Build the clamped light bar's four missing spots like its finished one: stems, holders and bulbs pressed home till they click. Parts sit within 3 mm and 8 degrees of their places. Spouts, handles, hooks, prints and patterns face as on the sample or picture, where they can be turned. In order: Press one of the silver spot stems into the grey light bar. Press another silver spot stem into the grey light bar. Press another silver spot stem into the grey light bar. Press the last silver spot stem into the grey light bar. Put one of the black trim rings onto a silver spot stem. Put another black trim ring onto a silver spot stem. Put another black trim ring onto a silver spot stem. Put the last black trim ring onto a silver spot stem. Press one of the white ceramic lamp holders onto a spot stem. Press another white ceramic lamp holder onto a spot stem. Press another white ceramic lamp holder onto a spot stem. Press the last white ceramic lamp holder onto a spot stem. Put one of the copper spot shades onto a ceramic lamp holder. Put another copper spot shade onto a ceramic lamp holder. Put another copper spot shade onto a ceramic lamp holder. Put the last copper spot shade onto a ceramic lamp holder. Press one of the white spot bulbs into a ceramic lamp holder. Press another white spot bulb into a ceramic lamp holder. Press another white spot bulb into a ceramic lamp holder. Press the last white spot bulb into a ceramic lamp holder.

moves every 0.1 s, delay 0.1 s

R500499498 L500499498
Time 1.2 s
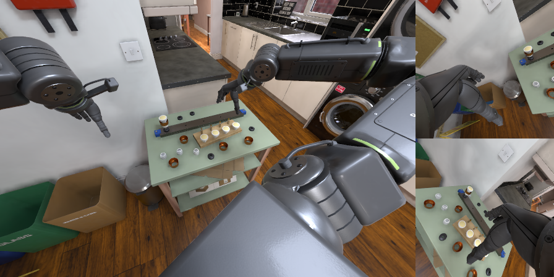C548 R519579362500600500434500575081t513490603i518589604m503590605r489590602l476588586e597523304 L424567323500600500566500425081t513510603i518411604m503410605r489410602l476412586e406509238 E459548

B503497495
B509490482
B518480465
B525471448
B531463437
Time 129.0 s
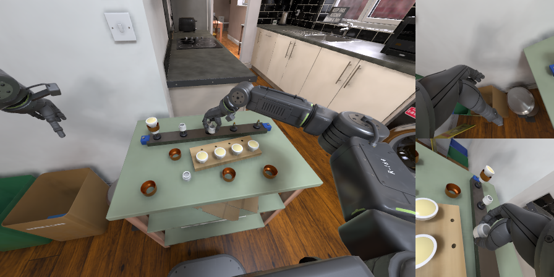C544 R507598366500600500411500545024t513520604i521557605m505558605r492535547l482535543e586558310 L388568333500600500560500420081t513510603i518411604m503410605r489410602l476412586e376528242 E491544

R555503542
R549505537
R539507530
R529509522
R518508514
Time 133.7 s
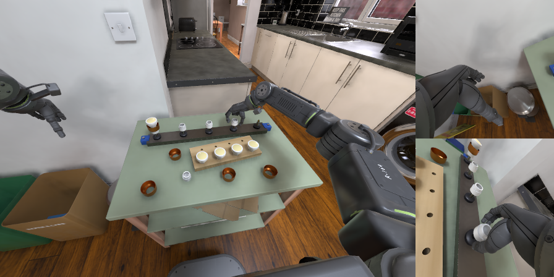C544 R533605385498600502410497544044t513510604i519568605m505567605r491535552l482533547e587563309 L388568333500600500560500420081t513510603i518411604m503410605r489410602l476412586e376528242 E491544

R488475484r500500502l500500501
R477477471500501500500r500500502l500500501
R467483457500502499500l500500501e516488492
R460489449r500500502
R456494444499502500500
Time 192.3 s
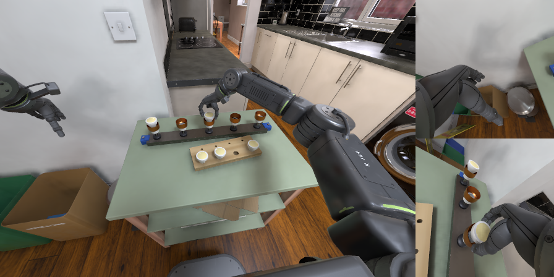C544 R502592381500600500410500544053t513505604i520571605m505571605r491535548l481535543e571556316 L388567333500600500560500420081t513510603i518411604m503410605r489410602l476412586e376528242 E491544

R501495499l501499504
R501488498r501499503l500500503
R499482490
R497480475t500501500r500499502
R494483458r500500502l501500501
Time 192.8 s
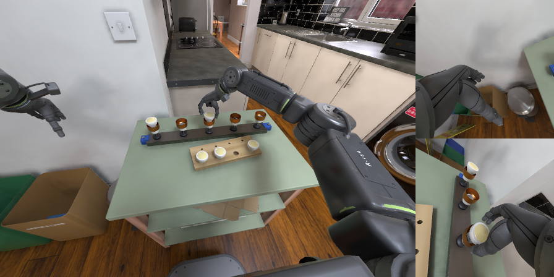C544 R502589380500600500410500545058t513504604i520574605m505574605r492534553l482533549e571555316 L388567333500600500560500420081t513510603i518411604m503410605r489410602l476412586e376528242 E491544

R493490444e530494490
R492498435e530496490
R491505432e528498489
R491513432499500501500
R491521434
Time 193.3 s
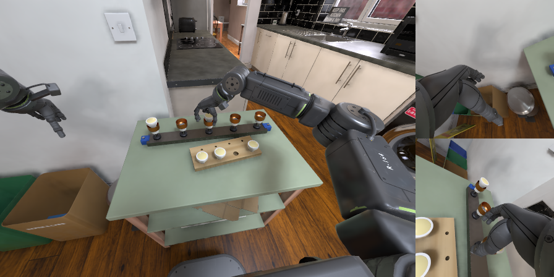C544 R498586360501600501411500545057t513504604i520574605m505574605r492534555l483533550e582554312 L388568333500600500560500420081t513510603i518411604m503410605r489410602l476412586e376528242 E491544

R492528441
R494534453
R496534467
R498530481
R499522490
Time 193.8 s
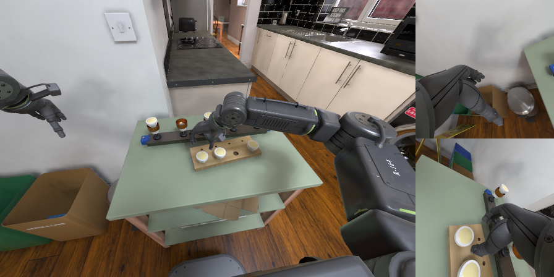C544 R495597338500600501411500545057t513504604i520574605m505574605r492534555l483533550e588558309 L388568333500600500560500420081t513510603i518411604m503410605r489410602l476412586e376528243 E491544

hold
R500505497
hold
R501500499
hold
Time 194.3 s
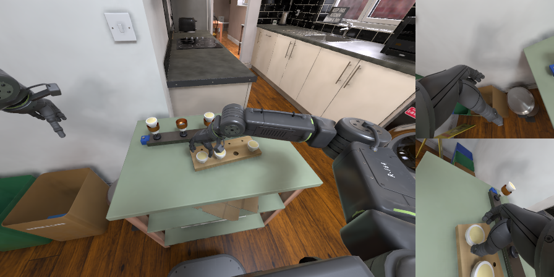C544 R494603336500600500411500545057t513504604i520574605m505574605r492534555l483533550e588561308 L388568333500600500560500420081t513510603i518411604m503410605r489410602l476412586e376528243 E491544

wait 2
R501506499t500503500i500499500m500499500
R501513499t500509500i500496500m500496500r500500499l500500499
R501516499t500503500i500498500m500499500r499500500l500500501
R501514499t500499500m500499500
R501508499i500501500r500500501l500500501
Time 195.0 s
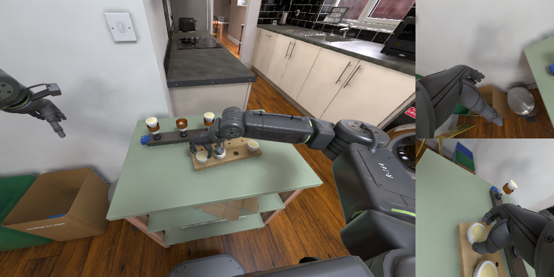C544 R494606336500600500411500545049t513510604i520572605m505572605r492533555l482533550e588563308 L388568333500600500560500420081t513510603i518411604m503410605r489410602l476412586e376528243 E491544

R501504499
hold
Rt500499500
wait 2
Rt500505500i500495500m500495500
hold
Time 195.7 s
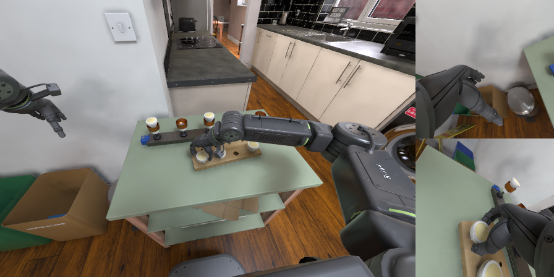C544 R494608336500600500411500545053t512506604i520572605m505572605r492533556l482533550e588564308 L388568333500600500560500420081t513510603i518411604m503410605r489410602l476412586e376528243 E491544

Rt500505500i500495500m500495500
Rt500504500i500495500m500495500
Rt500504500i500495500m500495500
Rt500501500i500499500m500499500
Rt501512499i500496500m500496499r500500499l500500499
Rt502524495i499490498m500491497r500500497l500500498
Rt503531491i499486497m500486495
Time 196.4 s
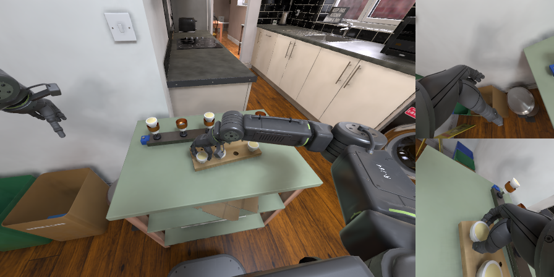C544 R494608336500600500411500545042t513511605i520566605m505566606r492533556l482533550e588564308 L388568333500600500560500420081t513510603i518411604m503410605r489410602l476412586e376528243 E491544

Rt502529492i498485497r500500497l501500498
R501496499t502530491i498483496m500484495l501500498
R501490499r500500498e500493501
R500480500r500500498l500500498e500486502
R499469502e498483503
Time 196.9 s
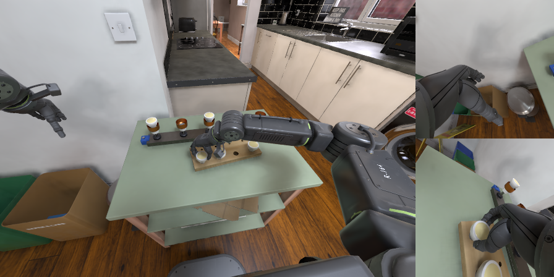C544 R494607336500600500411500545039t513514604i520565605m505565605r492533552l483533547e588563308 L388568333500600500560500420081t513510603i518411604m503410605r489410602l476412586e376528242 E491544

R494459509i498484497r500500498l500500498e490479507
R488451519
R481451531
R475455541t503530491r500501498l500501498
R471464548
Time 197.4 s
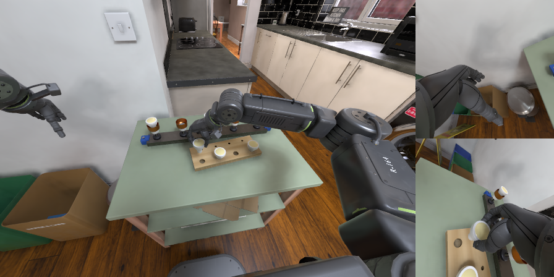C544 R491592341500600500411500545039t512514604i520565605m505565605r492533549l482533545e584555311 L388567334500600500560500420081t513510603i518411604m503410605r489410602l476412586e376528243 E491544

R468472553
R467482556
R465490558r499501500l500501500
R468500554501500500500
R472509546
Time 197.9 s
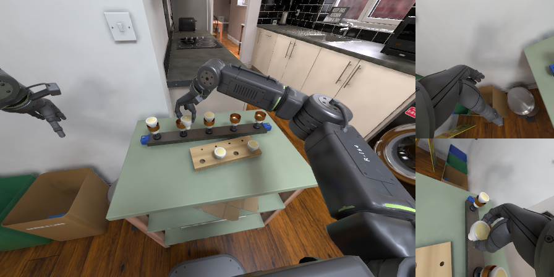C544 R478581362500600499410500544039t513514604i520565605m505565605r492534547l482534543e563550317 L388567333500600500560500420081t513510603i518411604m503410605r489410602l476412586e376528242 E491544

R480516533
R489520519r500501499e473506500
R497519508
hold
hold
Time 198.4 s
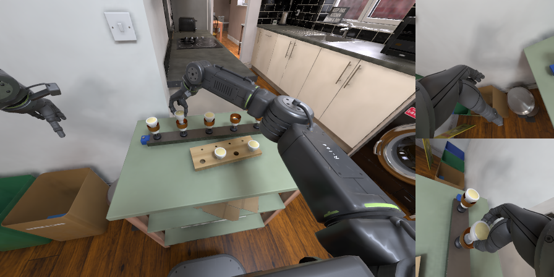C544 R471586376500600499410501544039t513514604i520565605m505565605r491536547l482535543e547552318 L388568333500600500560500420081t513510603i518411604m503410605r489410602l476412586e376528242 E491544

hold
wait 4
R502499499
hold
hold
R502500499
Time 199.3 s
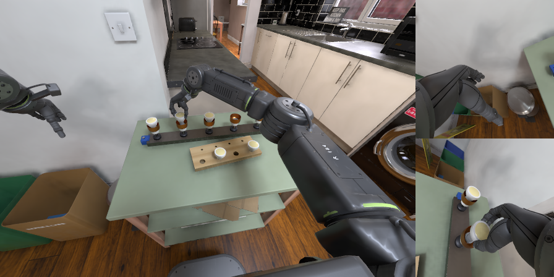C544 R471588376500600500410500544039t513514604i520565605m505565605r491536547l482535543e548553318 L388568333500600500560500420081t513510603i518411604m503410605r489410602l476412586e376528242 E491544

R503501499
R503503499
R502504499
R502506499
R501506499
R501506499
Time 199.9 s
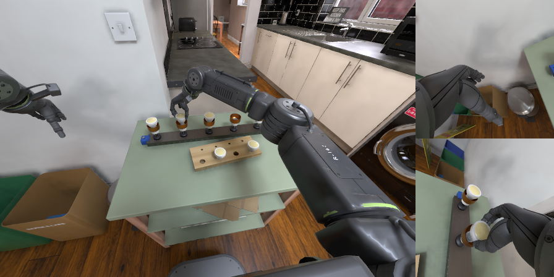C544 R471589376500600500410500544039t513514604i520565605m505565605r491536547l482535543e548554318 L388568333500600500560500420081t513510603i518411604m503410605r489410602l476412586e376528242 E491544

R501506498
R501506498
R502506498
R502506499
R501508499
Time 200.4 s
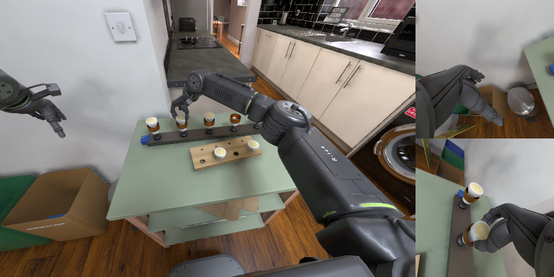C544 R471592376500600500410500544039t513514604i520565605m505565605r491536547l482535543e548555318 L388568333500600500560500420081t513510603i518411604m503410605r489410602l476412586e376528242 E491544

R501509499
R501511499
R501513500t504530491m499485496
hold
hold
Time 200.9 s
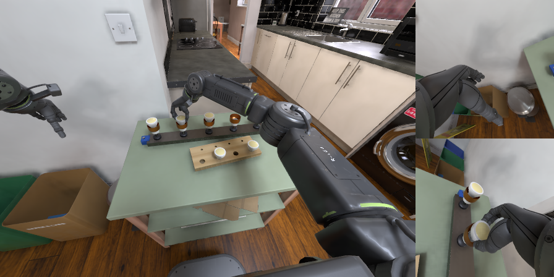C544 R471592377499600500410499544039t512514604i520565605m505565605r491536547l482535543e548556319 L388568334500600500560500420081t513510603i518411604m503410605r489410602l476412586e376528243 E491544

hold
hold
R502504499t502523494i499488498m501488497
R502499499t500508499i500496499m500496499
Rt500499500i500501500m500501500
R502499499t500499500
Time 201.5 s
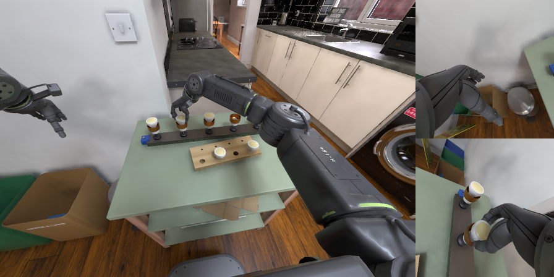C544 R471593376500600500410500544040t513513604i520566605m504565605r491536547l482535543e548556319 L388568334500600500560500420081t513510603i518411604m503410605r489410602l476412586e376528243 E491544

Rt500499500i499502500m500502500
Rt500498500i500502500m500502500
Rt500494500i500505500m500506500r500499501l500500501
Rt500492500i500508500m500509500r500498503l500499503
Rt500495500i500506500m501506500r500499505
